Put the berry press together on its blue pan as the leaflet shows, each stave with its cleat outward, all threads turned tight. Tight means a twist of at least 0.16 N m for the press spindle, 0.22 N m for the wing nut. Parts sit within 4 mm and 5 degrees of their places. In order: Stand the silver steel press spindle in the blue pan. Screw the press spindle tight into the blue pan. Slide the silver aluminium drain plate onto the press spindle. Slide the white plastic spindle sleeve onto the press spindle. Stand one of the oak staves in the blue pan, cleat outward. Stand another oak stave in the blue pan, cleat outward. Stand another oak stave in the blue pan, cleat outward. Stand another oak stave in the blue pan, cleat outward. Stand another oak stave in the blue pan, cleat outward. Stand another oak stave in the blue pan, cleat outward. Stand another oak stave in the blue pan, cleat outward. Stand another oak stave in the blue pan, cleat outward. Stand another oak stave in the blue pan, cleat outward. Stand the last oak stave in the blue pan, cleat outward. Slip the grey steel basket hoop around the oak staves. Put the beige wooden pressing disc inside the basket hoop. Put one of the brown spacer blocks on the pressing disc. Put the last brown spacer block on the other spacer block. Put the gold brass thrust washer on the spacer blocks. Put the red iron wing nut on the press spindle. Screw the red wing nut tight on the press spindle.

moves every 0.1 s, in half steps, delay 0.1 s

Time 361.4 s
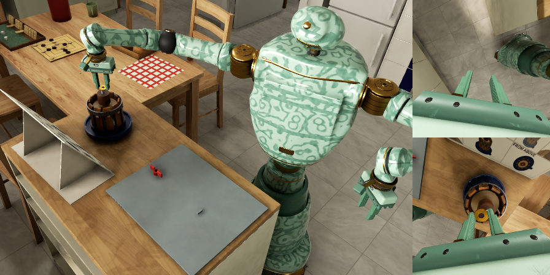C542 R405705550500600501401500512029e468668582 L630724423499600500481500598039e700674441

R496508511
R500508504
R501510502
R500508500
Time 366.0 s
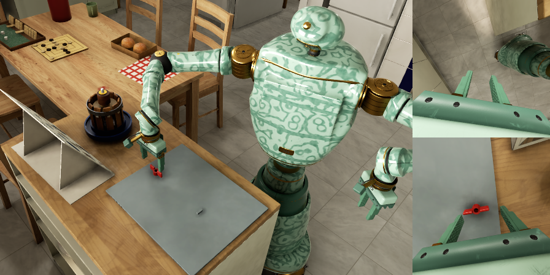C542 R460746488500600501428500569083e463679560 L630724423499600500481500598039e700674441

R506504495500502500503
hold
hold
hold
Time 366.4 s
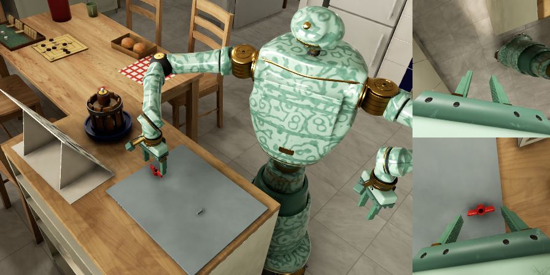C542 R462747486500600501429500570086e463680558 L630724423499600500481500598039e700674441

hold
R503510503498500501500
R505520502
R503526503
R503524501500502500500
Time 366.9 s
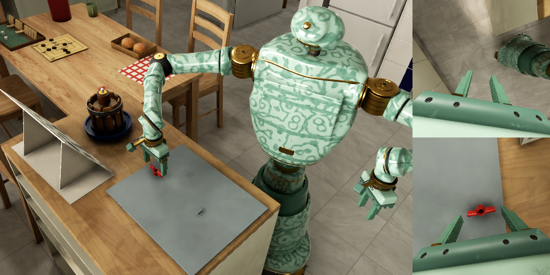C542 R462749486500600500429500570086e463681558 L630724423499600500481500598039e700674441

R500522500
R500518500
R500512500
hold
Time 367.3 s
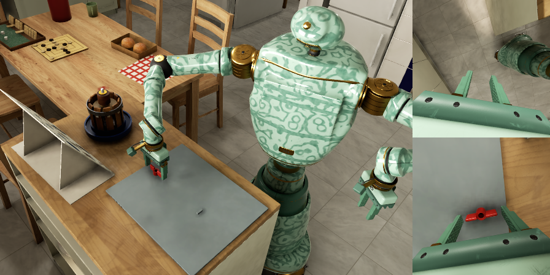C542 R462754486500600500429500571086e463682557 L630724423499600500481500598039e700674441

hold
R501498502500500500460
R501498502500500500460
R500500500500500500460
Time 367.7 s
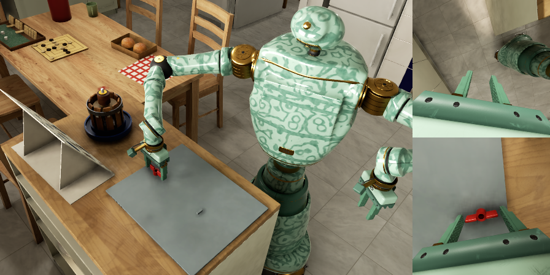C542 R462754486500600500429500571067e463683557 L630724423499600500481500598039e700674441

R500498500498500501490
R500496500498500501490
R499480503500500500490
R494462507
